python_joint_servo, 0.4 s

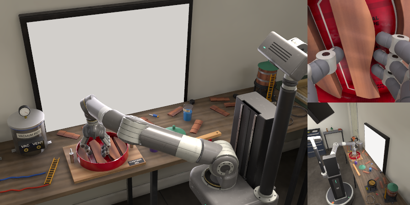R joints 18 66 -66 75 32 90 84, 460 -521 50, -3 1 -100, -97 24 3, 48, tips 0 -37 176, 30 35 178, 0 35 178, -30 35 178. Torso joints 681. Base. Camera 776 955 1226, -34 -79 -51, -92 39 1
arm.servo_j([0.306, 1.157, -1.159, 1.316, 0.555, 1.577, 1.459])
arm.gripper.move(0.048)
arm.move_thumb(0.000, -0.037, 0.176)
arm.move_index(0.030, 0.035, 0.178)
arm.move_middle(0.000, 0.035, 0.178)
arm.move_ring(-0.030, 0.035, 0.178)
torso.move(0.681)
base.move(0.000, 0.000, 0.000)

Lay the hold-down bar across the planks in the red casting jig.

arm.servo_j([0.284, 1.064, -1.150, 1.499, 0.769, 1.438, 1.326])
base.move(0.000, 0.000, 0.001)
